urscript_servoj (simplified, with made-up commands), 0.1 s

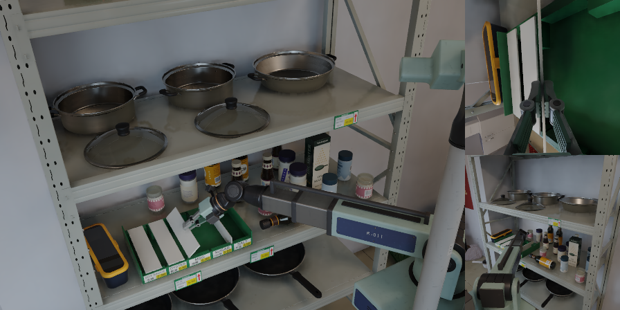R joints -35 88 93 85 32 -44 31, 652 526 73, 35 70 -62, -1 -66 -75, 3. Torso joints 627. Base. Camera -533 889 1075, 78 -36 -51, -44 -89 -5
servoj([-0.6110, 1.5326, 0.093, 0.085, 0.5667, -0.7735, 0.5328])
rq_move(247)
set_torso([0.627])
set_base([0.000, 0.000, 0.0000])

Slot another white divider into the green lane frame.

servoj([-0.6302, 1.5862, 0.098, 0.090, 0.3707, -0.8902, 0.6437])
rq_move(254)
set_base([0.000, 0.000, 0.0001])
